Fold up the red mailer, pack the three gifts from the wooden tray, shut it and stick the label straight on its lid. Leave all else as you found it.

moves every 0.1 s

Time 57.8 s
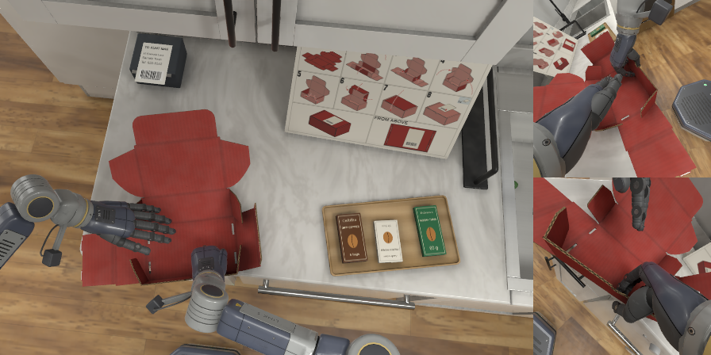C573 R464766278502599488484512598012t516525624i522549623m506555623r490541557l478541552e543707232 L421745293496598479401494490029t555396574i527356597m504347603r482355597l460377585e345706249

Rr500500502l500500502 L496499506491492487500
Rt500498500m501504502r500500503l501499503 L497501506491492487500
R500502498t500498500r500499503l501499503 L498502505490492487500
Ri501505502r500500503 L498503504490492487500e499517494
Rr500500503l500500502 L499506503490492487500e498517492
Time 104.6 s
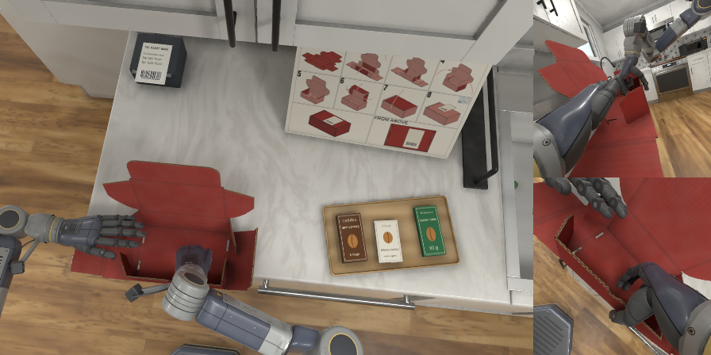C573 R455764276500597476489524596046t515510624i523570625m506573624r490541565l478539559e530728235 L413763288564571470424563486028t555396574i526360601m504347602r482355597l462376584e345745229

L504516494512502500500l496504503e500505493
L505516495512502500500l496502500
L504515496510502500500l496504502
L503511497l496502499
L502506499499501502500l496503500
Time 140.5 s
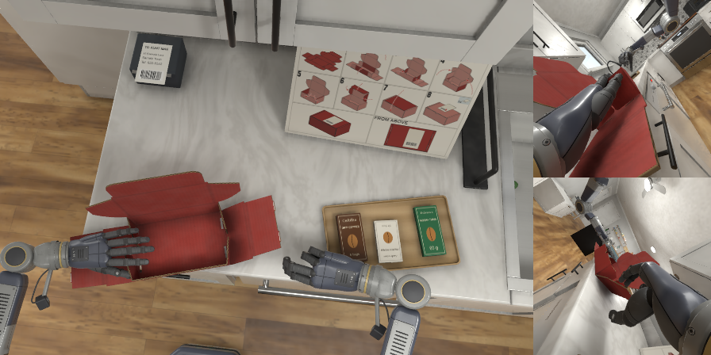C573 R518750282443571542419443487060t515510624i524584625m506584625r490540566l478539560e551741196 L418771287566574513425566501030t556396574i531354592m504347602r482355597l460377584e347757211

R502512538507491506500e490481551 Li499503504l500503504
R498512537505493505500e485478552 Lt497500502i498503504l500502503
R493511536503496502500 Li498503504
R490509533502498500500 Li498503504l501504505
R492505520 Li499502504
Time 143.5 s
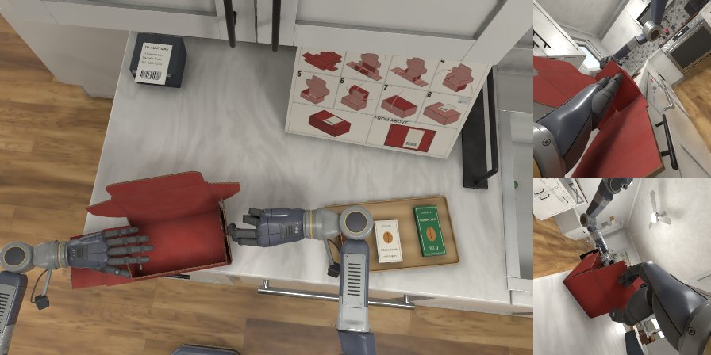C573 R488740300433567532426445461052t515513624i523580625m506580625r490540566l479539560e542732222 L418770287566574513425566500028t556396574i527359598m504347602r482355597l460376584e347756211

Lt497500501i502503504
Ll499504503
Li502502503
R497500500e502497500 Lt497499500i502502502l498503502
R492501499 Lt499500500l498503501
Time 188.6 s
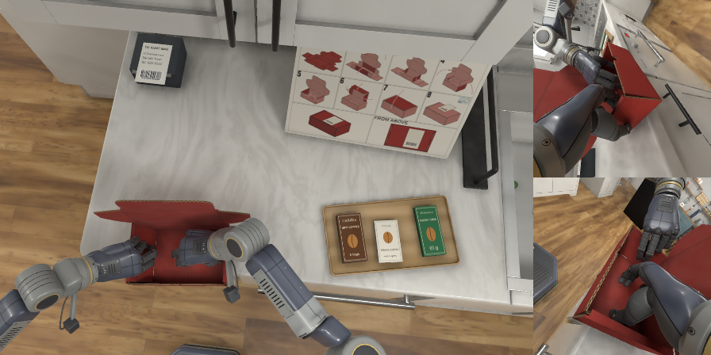C573 R460765285500600500400500501056t515512625i524582625m507582625r490540566l478539560e539720232 L425759289507586550400509500027t515470625i524426625m506430626r490459566l479461560e337740223

L497498500500500497500t501491497i499506499m500506498l500500499
L498498500500500495500t502478491i499514497m500514494r500500497l500500498
Rt499498499 L498498500500500493500t504466483i498520495m499521491l501500497
L499496500500500491500t504467483m499519492r500500497
Rm499502501 L499495499500500491500t504468483i498515496r500500497l501499497
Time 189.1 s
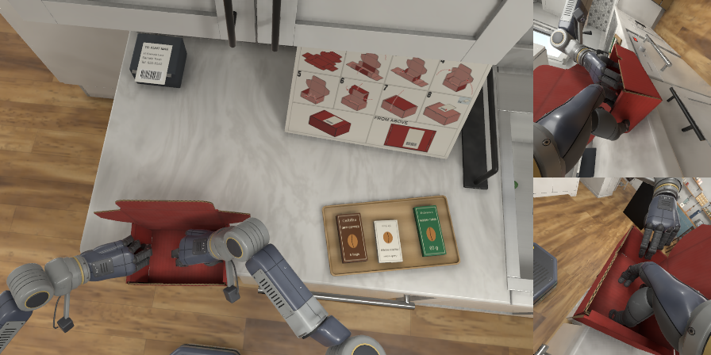C573 R460765285499600500400499501056t515511624i524582625m507582625r490540566l478539560e539720232 L423758289517585550402520500013t515463623i523434624m506435624r490459563l479461557e337744217

Rt499499500 L498494499500500491500t504468483m500519492
L499493499500500490500t504468483i499513496m500519492r500500497l500500498
Rt499500501 L499494499500500490500t504468484i499512496r500500497l500500498
Ri500501501m499503502 L500494498500500491500t504469484m498517492l500500498
Rt499501500 L501494498500500492500t504469484m498518491r500499497l500499498
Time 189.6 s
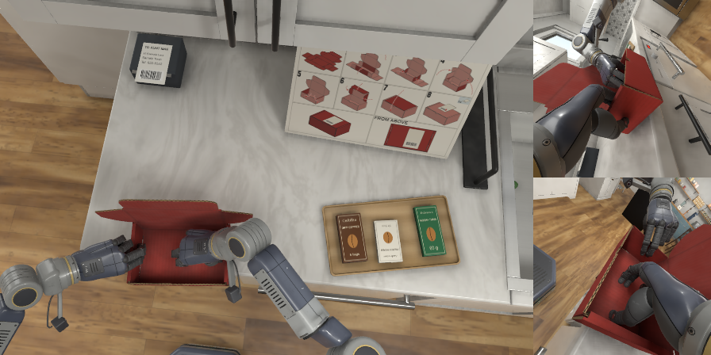C573 R460765285497600500400497501056t515510624i524581625m506581625r490540566l478539560e539721231 L423757289531581549407536500005t515459622i523441623m506438625r490460559l479460553e339750210

Rt499501500 L501495499500500494500t504469483i499510497m498520490l500499498
Rt500501500
Rt501501500i500502501m499504502
L500496499501499499500t508468483i499508497m505521489r500499499l500499499
hold
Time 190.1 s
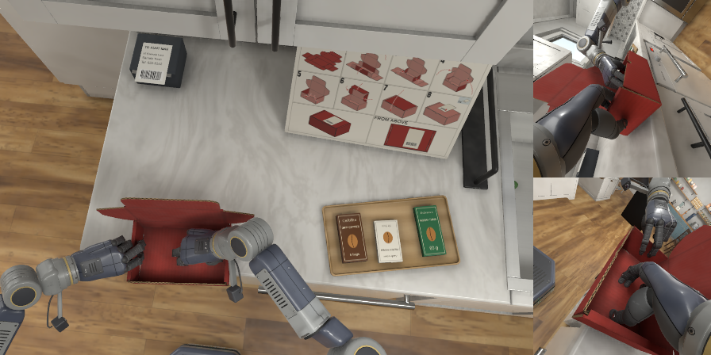C573 R461764285496600500400496501055t515512624i523582625m506582625r490540566l478539560e540721231 L423757289534580549408539500004t511460622i523443623m499439625r490458557l478459551e340752208

R501512498m500504502
hold
L500497500501500502500t508472486i499504498m506517490r500499499e495494504
L500500500501501505500t507476489i499502499m506515492
L501502499501502507500t506479491i499501499m504513492
L502503498501503509500t503481492m499513493
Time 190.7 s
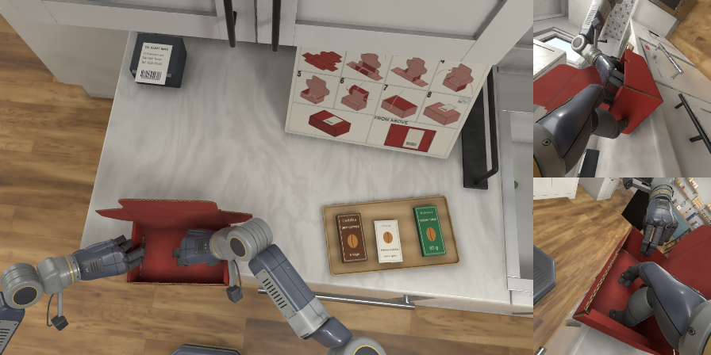C573 R460765285497600500400497501055t515512624i524581626m506582625r490540566l478539560e539721231 L423757289529582550405532502005t516460623i523441623m507439625r490457556l478458551e338749211

L503504497501503509500t501483493i499501499m498511494
Ri500502500 L503505497500503509500t500484494i500501500m499510495
L503506498500502507500
L502508498t501485494i500501500
L502511498499501501500t501486495m500509496
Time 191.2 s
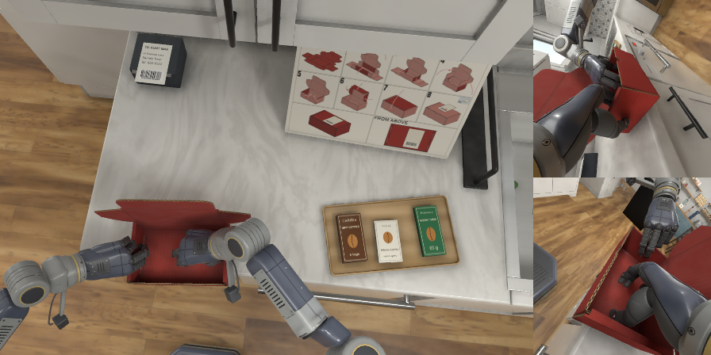C573 R460765285499600501400499501055t515512624i523582626m506582626r490540566l478539560e539720232 L423759289521584551402520506005t515460623i523440624m506440624r490457556l478458551e336745216

L502513498
Rt501500501i501502499 L502514499
L502516499t504488496i500501500m499509496
L502517499t504486495i500503499m499507497
Ri500499500
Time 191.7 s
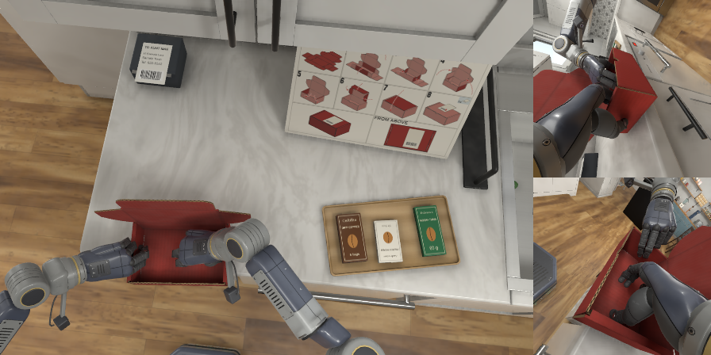C573 R460765285499600501400499501056t514512625i524583625m506582626r490540566l478539560e539720232 L423760289522583552403521506005t512460623i523440624m506440624r490457556l478458551e337746214

Rt502500501m501505501
hold
Rt502500500
Rt502500500
hold
Rm501504501
Rt503499500m501505501
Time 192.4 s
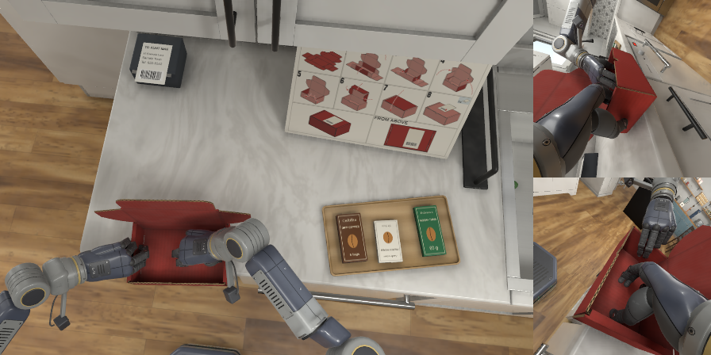C573 R461765285500600501400500501055t514512625i524582625m506582625r490540566l478539560e539720232 L423760289522583552403521506005t512459623i523440624m506440624r490457556l478458551e337746214

R502495499500500500500t503493500i500506500m501511500 L503513499t506477490i499507498m499512495r499500500
R502474498501500500500t503491500m501512500 L503508499t507471485i498510496m499515493
R501454499503500501500t500494499m500506499e506477503 L503504499t507470485i498511496
R501446499504500500500t498498500m499498500e505472504 L503500499
R507451498504504500500t498501500m499495500e509476498 L501498502i499512496m499516492
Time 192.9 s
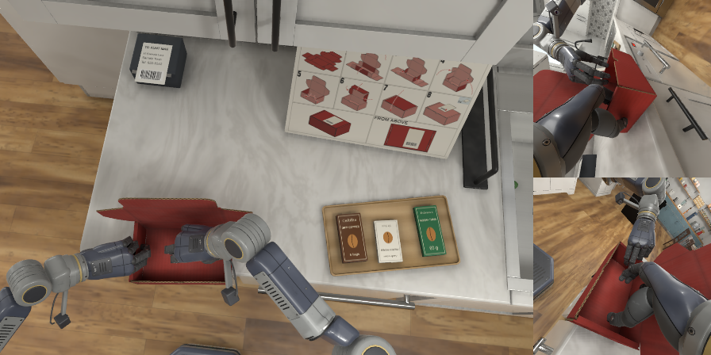C573 R461746285500600506400500502070t516505624i524588625m507591625r490540566l478539560e541712233 L424760290521584550402520507003t513458622i523440624m506439625r490457556l478458551e337745216

R516462497504510501500e516482489 L501498508499501501500t506475488i499511496m499515493r500500499
R525476498504514502500e522492480 L501500511t504481491i499508497m500512494
R529488499504516503500e523500475 L501501512500501500500t505478489i498509496m500514493
R530496500504517503500e522503473 L501500513t505475487i498511496m499515493
R529498500504517502500e520503473 L502500514500501500500t504481491i499508497m499512494
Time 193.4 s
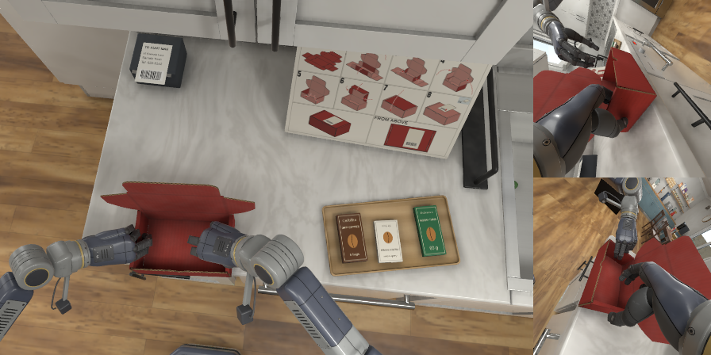C573 R476737285499599514405495530068t515506625i524588625m506588625r490540566l478539560e552708222 L424759297521585549402520508004t513458622i523439624m506439625r490457556l478458551e338743222

R529498499504517502500e518503473 L501500514500501500500t505478490i499509497m499514494
R529498499504518502500e516502473 L501500513501501500500t505475488i499511496m499515493
R521499499502513502500 L501500509t504481491i499508497m499512494
R509499499501505501500 Lt504478490i499509497m499514494
L500500500500500500500t505475487i498511496m499516492
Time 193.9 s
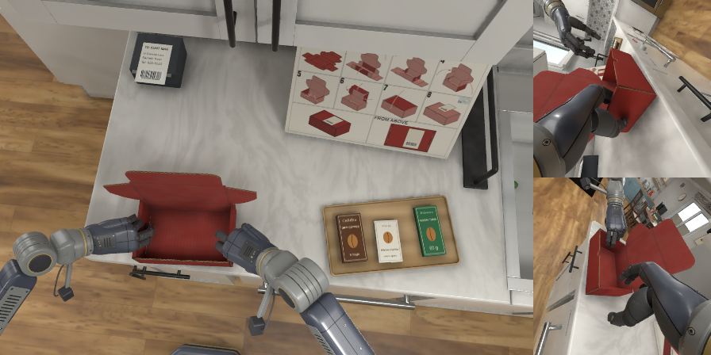C573 R486736285499598518414490549068t515506625i524588625m506588625r490540566l478539560e559709210 L425759302522584549402520510004t513458622i523439624m507439625r490457556l478458551e340741226

Lt504481492i499508497m499512494
L499500499
hold
hold
L499500498
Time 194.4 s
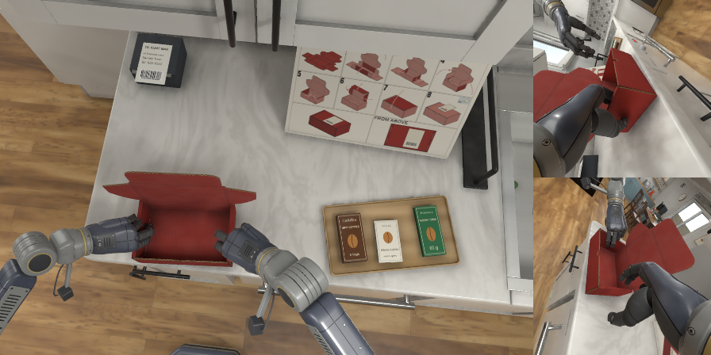C573 R486736285500598518413491549068t515506625i524588625m506588625r490540566l478539560e559709210 L425759302522584549402520510004t513458623i524439624m507439625r490457556l478458551e340741226

R500500499
L499500499
hold
hold
R512499499502508501500 Lt502486494i499505498m499509496
R525498499503515502500 Lt501496499i500502500m500503499
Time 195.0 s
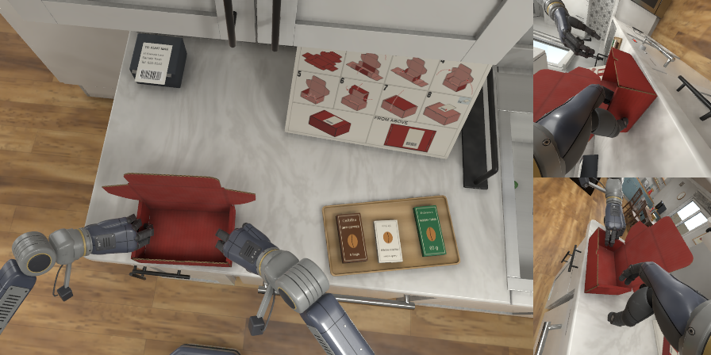C573 R488736286500598519416490553068t515506625i524588625m506588625r490540566l478539560e560709208 L424760302522584549402520510004t513458623i524439624m507439625r490457556l478458551e340741226

R529498498502518503500e511501474 Lt500501500i500499500m500499500
R528499498501518503500 Lt500502500i500498500m500498500
R526499498500518503500 L500497497t500503500i500497500m500497500
R526500498500518504500 L499492496t500505500i500495500m500496500r500500501
R526500498500518504500 L499477492500499499500t501518501i500486501m500488500r500501502l500501501e493489503
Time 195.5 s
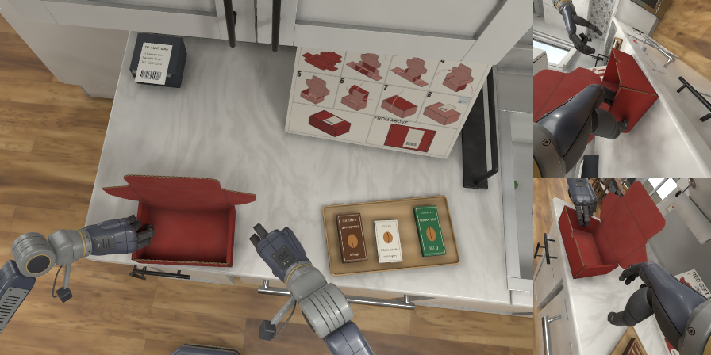C573 R503736285501598521440484578068t515506625i524588625m506588625r490540566l478539560e565710195 L424758301522584549402520510012t513462623i524436624m507435625r490457556l478458551e339741226

R526499498500518504500 L500465488499497498500t502523501i500481501m500484500r500502506l501502505
R527499498500518503500e504496484 L497466488495494495500t502520501i500486501r500501504l501502504
R527500499499518503500 L493473492491491492500i500495500r500502506l501502504
R526501499499518503500 L491481495489490490500r500501505l500501505
R526500500499518503500 L491487498489489490500
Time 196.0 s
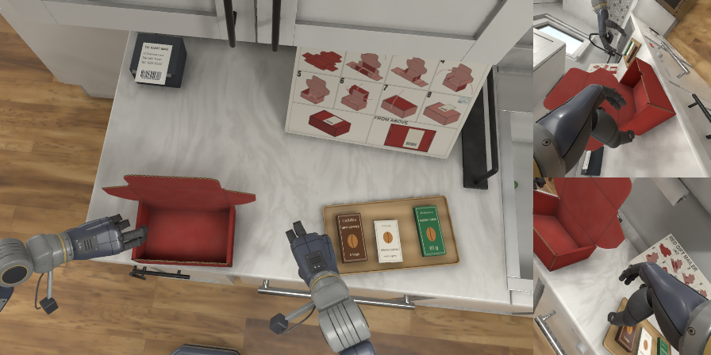C573 R518736285501598520471482594068t515506625i524588625m506588625r490540566l478539560e566710186 L422743296525587542405530494052t515486624i524419625m507419625r490460563l479461557e335736225

R526500500499517503500 L491491499488489490500
R527500500500518503500 L491493499488490490500r500500501
R527501500499518503500e501498494 L490494499489490490500e497503491
R527501500499518503500e501496497 L490494499489489489500e497503490
R526501501499518503500e501497498 L490495499488489490500
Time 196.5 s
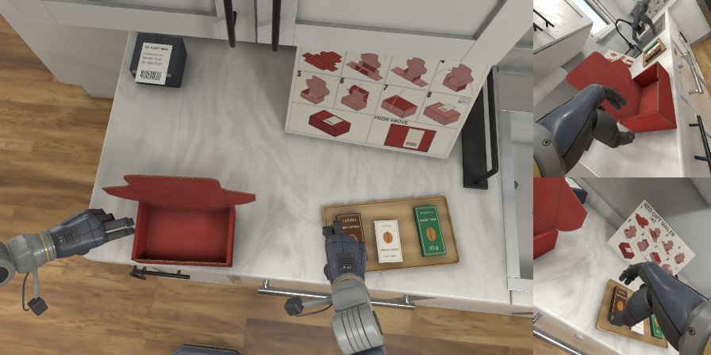C573 R533736285501598518506482598068t515506625i524588625m506588625r490540566l478539560e567710182 L418739296536589528416544467052t515487624i524420625m507419625r490460566l478461559e334738220

R526501501499518503500 L490495499488489490500
R527501502499518502500 L490495499489489490500
R526501503498518502500 L490495499489490490500
R526502504498518503500 L490495499488490490500
R526502504499518503500 L490496499488490490500
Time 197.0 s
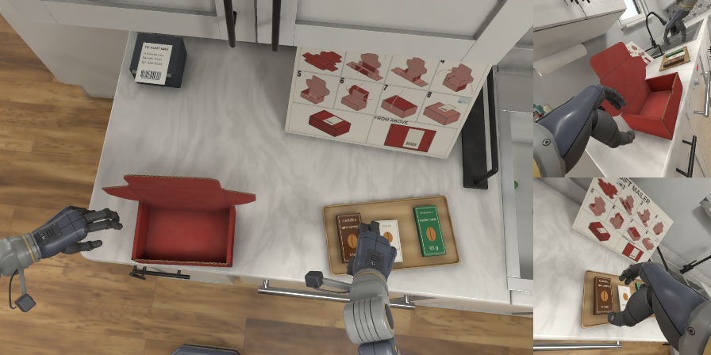C573 R548737287500599514540487591068t515506625i524588625m506588625r490540566l478539560e567709184 L413736295548586516434548441052t515487624i524420625m507419625r490460566l478461559e333741216

R526503504499518502500e500495508 L490496499489489490500
R526503505498518502500 L490495499489489490500
R527503506498518502500 L490495499488490490500
R527504506498518502500 L490496499488490490500
R527504507498518501500 L490496499489489490500e497501490
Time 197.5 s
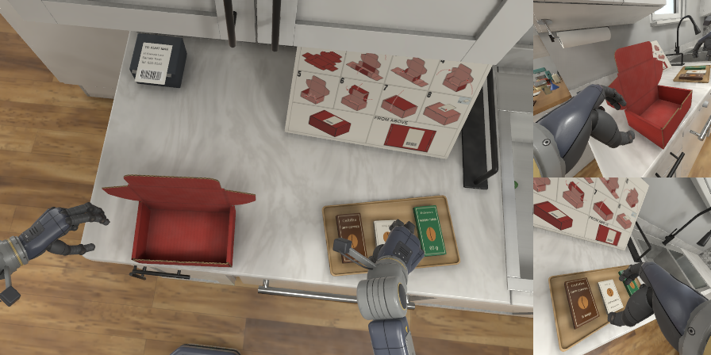C573 R563740290500599511569492572068t515506625i524588625m506588625r490540566l478539560e566708190 L408734295561578508457542420052t515487624i524420625m507419625r490460566l478461559e333743210

R526504508498518501500 L490496498489489490500
R526504508497518501500e495493523 L489496498488490490500
R526505509497518501500e494493524 L490496498488490490500
R526506511498518501500e492495526 L490496498489489490500
R527506511498518501500e490496528 L490496498489489490500
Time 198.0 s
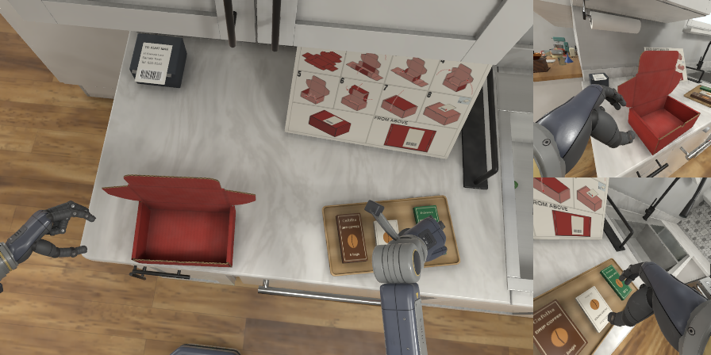C573 R578743295500600506589497545068t515506625i524588625m506588625r490540566l478539560e563705202 L403731295574567507483529406052t515487624i524420625m507419625r490460566l478461559e332744205

R527506512497518500500e487494531 L491496498488490490500
R527507513497518500500e484494535 L491496498488490490500
R527507515497518500500 L490496498488490490500
R524507514498516500500 L489496498488489490500
R514503508499510499500 L490496498489489490500
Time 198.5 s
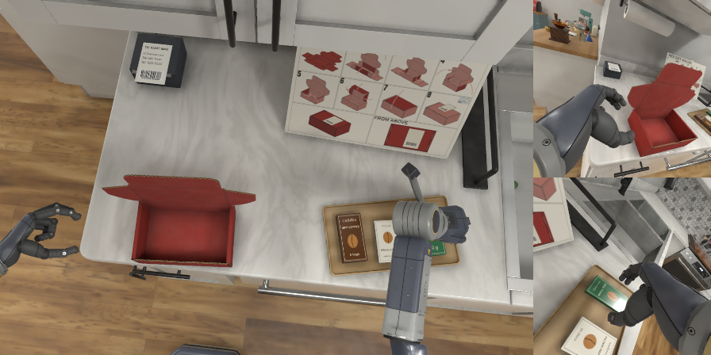C573 R593747303499600500599501513068t515506625i524588625m506588625r490540566l478539560e554702220 L398729294584553509506507400052t515487624i524420625m507419625r490460566l478461559e331745201

L491496497490490491500
R501499498 L495497497493494494500
hold
hold
hold
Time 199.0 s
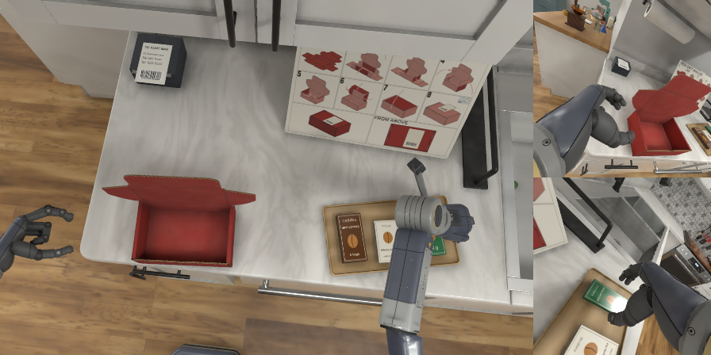C573 R595747303500600500600500510068t515506625i524588625m506588625r490540566l478539560e553702222 L396728294588546512516496401052t515487624i524420625m507419625r490460566l478461559e331745199

hold
hold
R499499498
R498499498
hold
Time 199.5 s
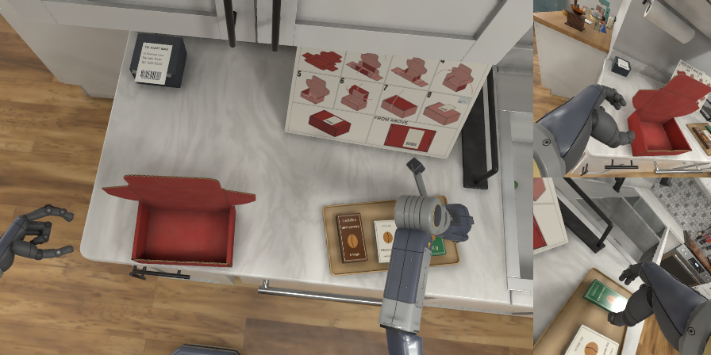C573 R594747303501600500600499510068t515506625i524588625m506588625r490540566l478539560e553702222 L396728294588547512515496401052t515487624i524420625m507419625r490460566l478461559e331745199

hold
hold
R503513497500501500500t500499500
R506527496500502500500
R506530496
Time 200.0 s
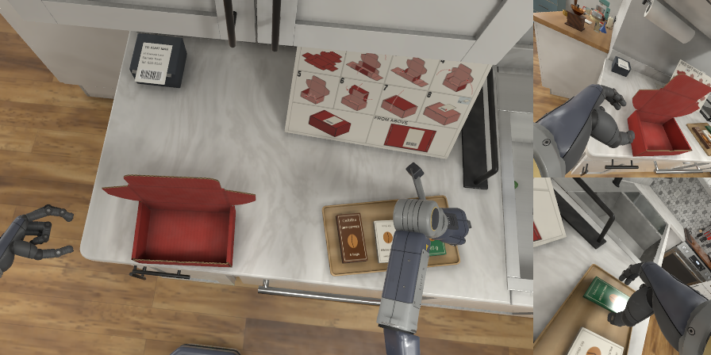C573 R596755302500600500600500508068t515505625i524588625m506588625r490540566l478539560e552705222 L396728294588547512515496401052t515487624i524420625m507419625r490460566l478461559e331745199

R503525498500501500500
R501521498
R500517499
R499510498
hold
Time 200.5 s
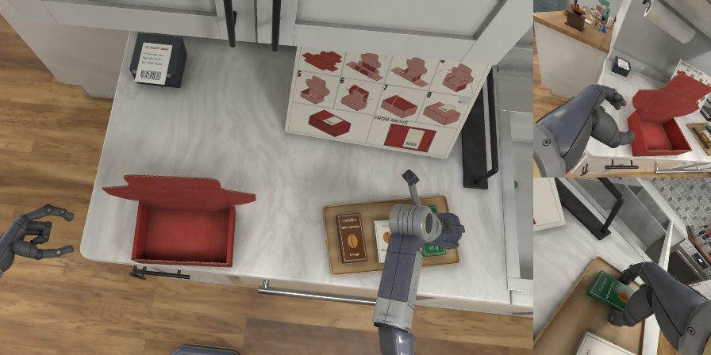C573 R596764302500600500600500507068t515505625i524588625m506588625r490540566l478539560e551710222 L396728294588547512515496401052t515487624i524420625m507419625r490460566l478461559e331745199

hold
Rt500504500i500495500m500496500
Ri500494500m500495500
Rt500504500i500494500m500495500
Rt500504500i500494500m500495500
Rt500504500i500495500m500495500
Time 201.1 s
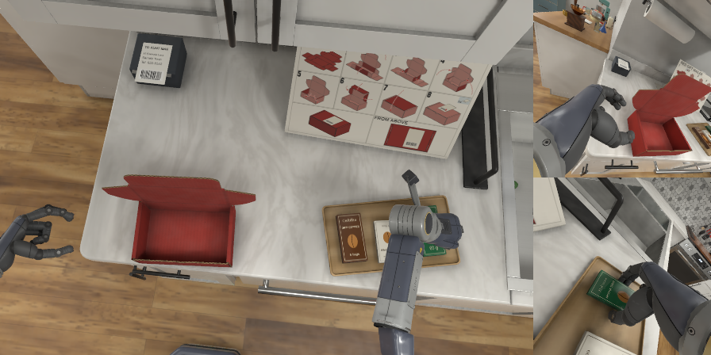C573 R596764302500600500600500507058t515509625i524581625m506583625r490540566l478539560e551710222 L396728294588547512515496401052t515487624i524420625m507419625r490460566l478461559e331745199

Rt500504500i500495500m500495500
Rt500504500i500495500m500495500
Rt500499500i499500500m500495500
Rt500503500i499499500m500499500
Rt500508499i499498500m500498499r500501498l501500498
Rt500514499i500495500m500496499r500500497
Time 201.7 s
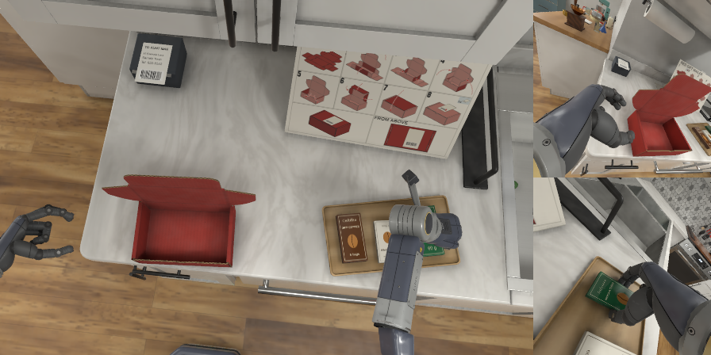C573 R596764302500600500600500507052t515511625i523578625m506578626r490540566l478539559e551710222 L396728294588547512515496401052t515487624i524420625m507419625r490460566l478461559e331745199

Rt500512499l501500497
Rt500512499i500492499m500493498r500500497
Rr500500497l501500497
R499496499501500500500t501512499r500500497
R492480498505498500500r500500497l500500498e511492488
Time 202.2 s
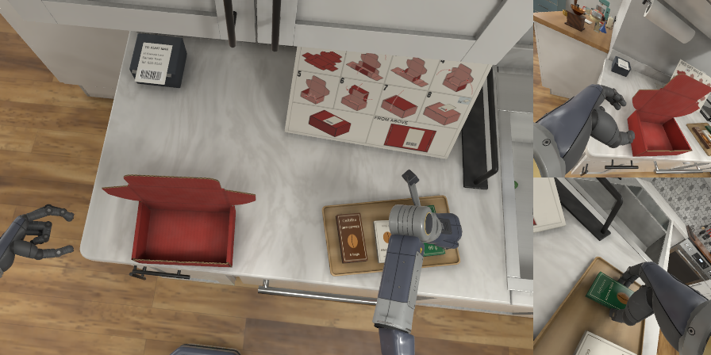C573 R596763302500600501600500508049t515513625i524577625m506577625r491540561l480539555e552710222 L396728294588547512515496401052t515487624i524420625m507419625r490460566l478461559e331745199

R485464495508496500500r500500497l500500498e519488476
R479464493508491499500e519492471
R474472493507485498500m500494499r499501498l500501498e517496470
R470478494506483498500
R465481494505482498500
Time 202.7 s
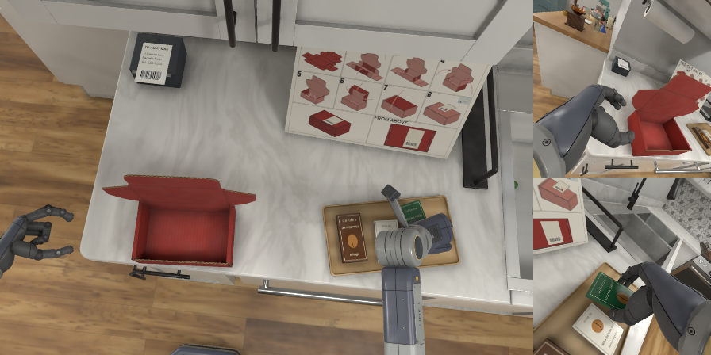C573 R582747300501599515595494530049t515513625i524577625m507577625r490540558l479540552e561707206 L396728294588547512515496401052t515487624i524420625m507419625r490460566l478461559e331745199

R460482494505482497500r500501499l500501499
R456484493504482497500e506501483
R452486493503482497500e505498486
R449488493503482496500r500501499l500501499e503499491
R447490493502483496500e501499497
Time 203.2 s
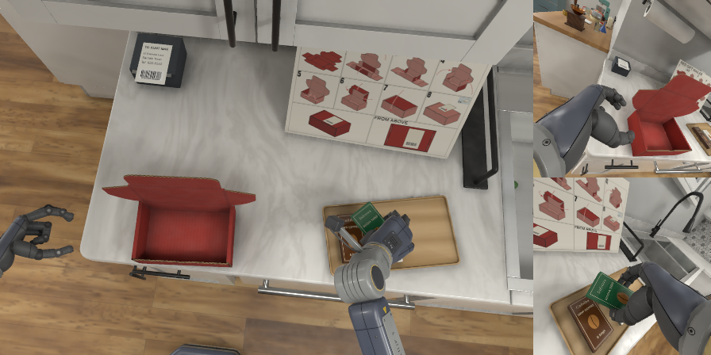C573 R557740297502597522579484560049t515513625i524577625m507577625r490542556l478542551e565707197 L396728294588547512515496401052t515487624i524420625m507419625r490460566l478461559e331745199

R447492494501484497500e500497502
R447493494501484497500t502513499r500501499e498497507
R446494494500484497500e496498512
R446495495499484497500e495496516
R447497496499484497500e494496518
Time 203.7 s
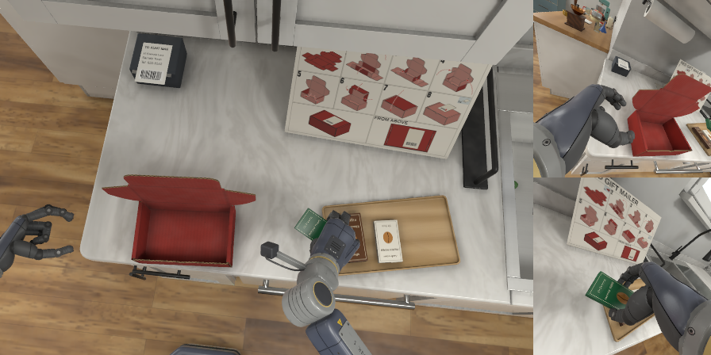C573 R527737295502597523556480580049t516513625i524577625m507577625r490543556l478542551e563705201 L396728294588547512515496401052t515487624i524420625m507419625r490460566l478461559e331745199

R446498496498485497500e491495524
R446499496498485497500e489494526
R446500497498485497500e486495528
R447500497497485497500e485494529
R447501498496484498500e482494530
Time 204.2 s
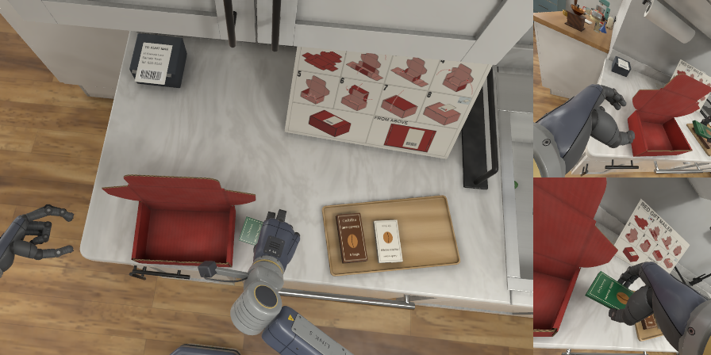C573 R498737293502598519529482594049t516513625i524577625m507577625r490543556l478542551e557702216 L396728294588547512515496401052t515487624i524420625m507419625r490460566l478461559e331745199

R446502499496484498500e477496532
R446502501496484498500e476496531
R447504501495484498500e472497531
R448505502495490500500e467496532
R448506504494496501500
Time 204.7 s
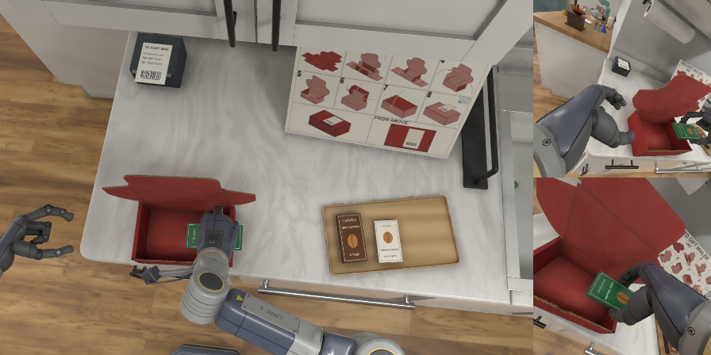C573 R468740295500600510505490599049t516513625i524577625m507577625r490543556l478542551e542699233 L396728294588547512515496401052t515487624i524420625m507419625r490460566l478461559e331746199

R448507506493499500500
R451508507494500500500
R470505504497500501500e472499515
R492501500499500501500e491498504
Rt500513498i499493499
